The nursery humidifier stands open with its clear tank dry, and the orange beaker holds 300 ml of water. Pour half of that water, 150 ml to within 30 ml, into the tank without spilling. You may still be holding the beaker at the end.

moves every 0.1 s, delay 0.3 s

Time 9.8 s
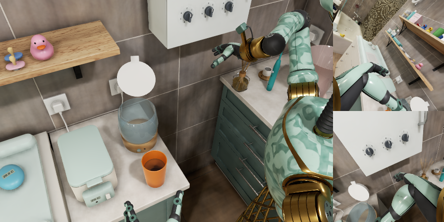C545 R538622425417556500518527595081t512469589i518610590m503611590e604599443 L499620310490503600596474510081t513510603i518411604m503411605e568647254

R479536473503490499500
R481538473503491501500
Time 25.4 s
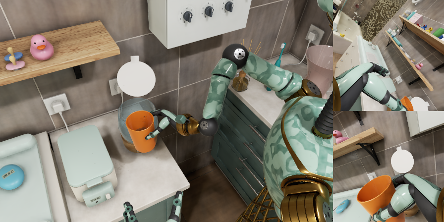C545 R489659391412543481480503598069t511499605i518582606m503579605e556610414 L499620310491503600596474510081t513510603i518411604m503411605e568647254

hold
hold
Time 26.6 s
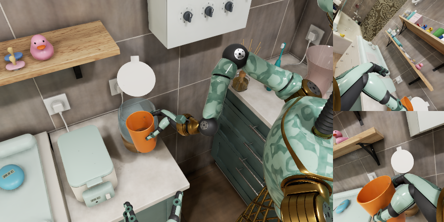C545 R489659391412543481480503598069t510499605i517582606m503579605e556610414 L499620310491503600596474510081t513510603i518411604m503411605e568647254

hold
hold
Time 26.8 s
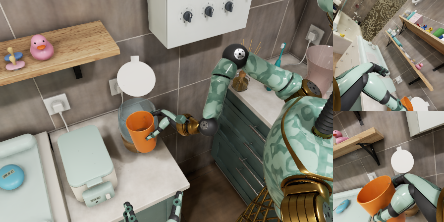C545 R489659391412543481480503598069t510499605i517582606m503579605e556610414 L499620310491503600596474510081t513510603i518411604m503411605e568647254

hold
hold
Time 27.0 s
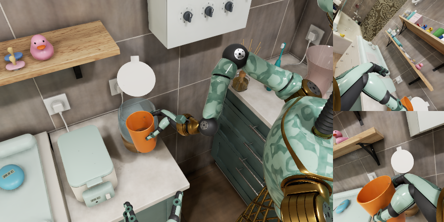C545 R489659391412543481480503598069t510499605i517582606m503579605e556610414 L499620310491503600596474510081t513510603i518411604m503411605e568647254

hold
hold
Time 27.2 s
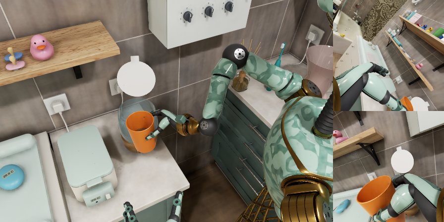C545 R489659391412543481480503598069t511498605i517582606m503578605e556610414 L499620310491503600596474510081t513510603i518411604m503411605e568647254

hold
hold
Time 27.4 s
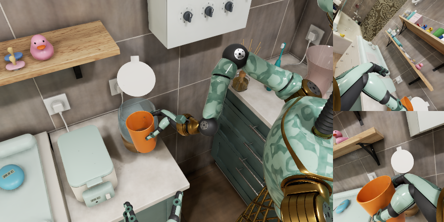C545 R489659391412543481480503598069t511498605i517582606m503578605e556610414 L499620310491503600596474510081t513510603i518411604m503411605e568647254

hold
hold
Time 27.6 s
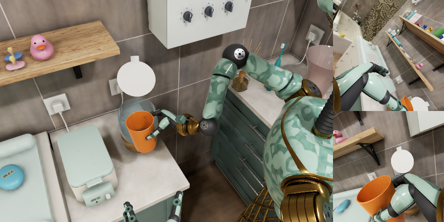C545 R489659391412543481480503598069t511498605i517582606m503578605e556610414 L499620310491503600596474510081t513510603i518411604m503411605e568647254

hold
hold
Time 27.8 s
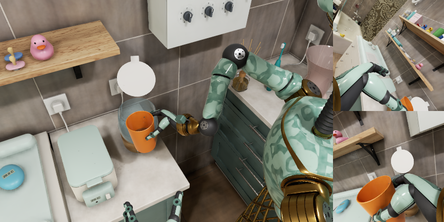C545 R489659391412543481480503598069t511498605i517582606m503578605e556610414 L499620310491503600596474510081t513510603i518411604m503411605e568647254

hold
hold
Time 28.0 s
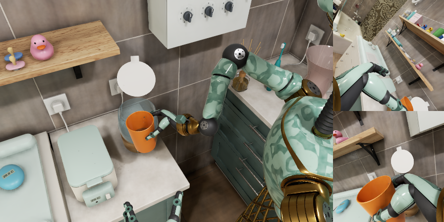C545 R489659391412543481480503598069t511498605i517582606m503578605e556610414 L499620310491503600596474510081t513510603i518411604m503411605e568647254

hold
hold
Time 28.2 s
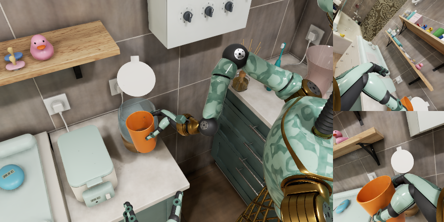C545 R489659391412543481480503598069t511498605i517582606m503578605e556610414 L499620310491503600596474510081t513510603i518411604m503411605e568647254

Rt502523500i501492501m500494500
hold
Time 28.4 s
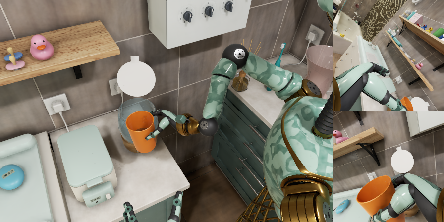C545 R489659391412543481480503598069t511498605i517582606m503578605e556610414 L499620310491503600596474510081t513510603i518411604m503411605e568647254

hold
hold
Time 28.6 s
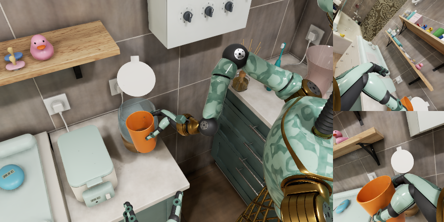C545 R489659391412543481480503598069t511498605i517582606m503578605e556610414 L499620310491503600596474510081t513510603i518411604m503411605e568647254

hold
hold
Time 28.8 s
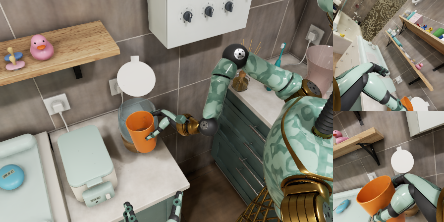C545 R489659391412543481480503598069t510499605i518582606m503578605e556610414 L499620310491503600596474510081t513510603i518411604m503411605e568647254

hold
hold
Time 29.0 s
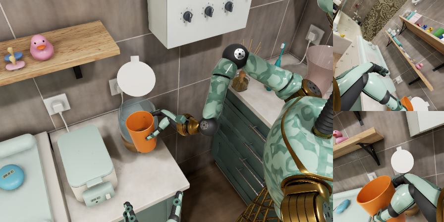C545 R489659391412543481480503598069t510499605i518582606m503578605e556610414 L499620310491503600596474510081t513510603i518411604m503411605e568647254

hold
hold
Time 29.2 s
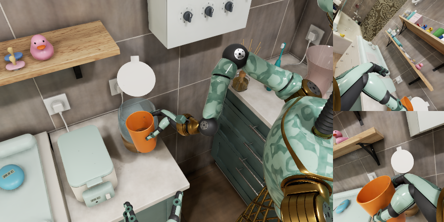C545 R489659391412543481480503598069t510499605i518582606m503578605e556610414 L499620310491503600596474510081t513510603i518411604m503411605e568647254

hold
hold
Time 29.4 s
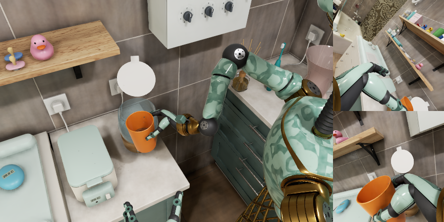C545 R489659391412543481480503598069t510499605i518582606m503578605e556610414 L499620310491503600596474510081t513510603i518411604m503411605e568647254

hold
hold
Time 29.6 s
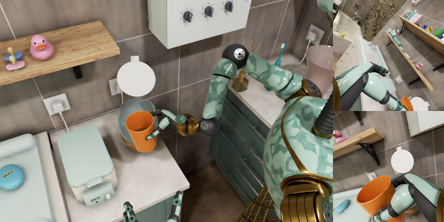C545 R489659391412543481480503598069t510499605i518582606m503578605e556610414 L499620310491503600596474510081t513510603i518411604m503411605e568647254

hold
hold
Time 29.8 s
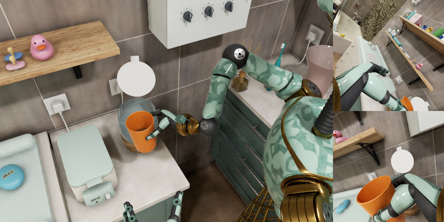C545 R489659391412543481480503598069t510499605i518582606m503578605e556610414 L499620310491503600596474510081t513510603i518411604m503411605e568647254

hold
Rt504523500i499493501
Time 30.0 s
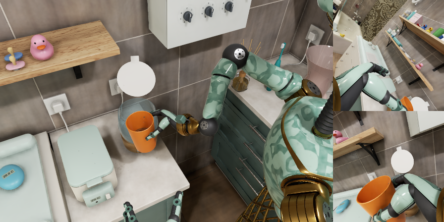C545 R489659391412543481480503598069t510499605i518582606m503578605e556610414 L499620310491503600596474510081t513510603i518411604m503411605e568647254

hold
hold
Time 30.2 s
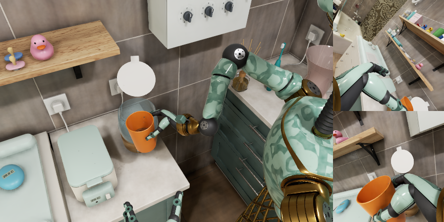C545 R489659391412543481480503598069t510499605i518582606m503578605e556610414 L499620310491503600596474510081t513510603i518411604m503411605e568647254

hold
hold
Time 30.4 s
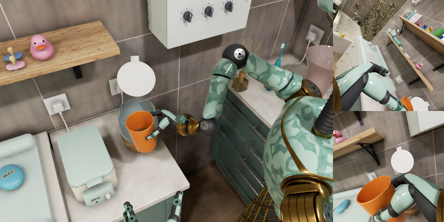C545 R489659391412543481480503598069t510499605i518582606m503578605e556610414 L499620310491503600596474510081t513510603i518411604m503411605e568647254

hold
hold
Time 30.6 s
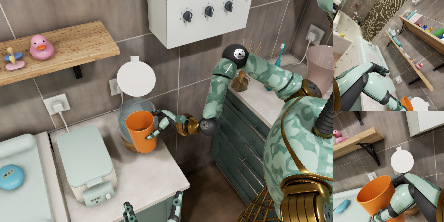C545 R489659391412543481480503598069t511498605i517582606m503578605e556610414 L499620310491503600596474510081t513510603i518411604m503411605e568647254

hold
hold
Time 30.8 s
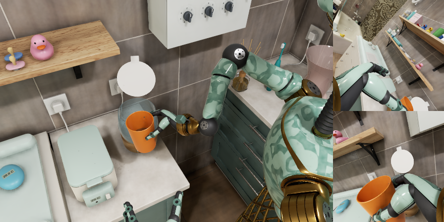C545 R489659391412543481480503598069t511499605i517582606m503578605e556610414 L499620310491503600596474510081t513510603i518411604m503411605e568647254

hold
hold
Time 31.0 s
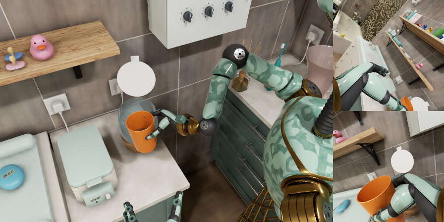C545 R489659391412543481480503598069t511499605i517582606m503578605e556610414 L499620310491503600596474510081t513510603i518411604m503411605e568647254

hold
Rt502523500m501494500
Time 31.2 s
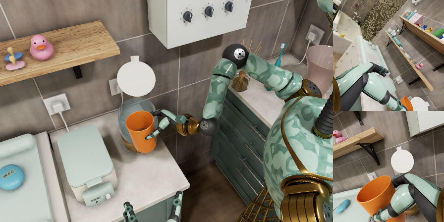C545 R489659391412543481480503598069t511499605i517582606m503578605e556610414 L499620310491503600596474510081t513510603i518411604m503411605e568647254

hold
hold
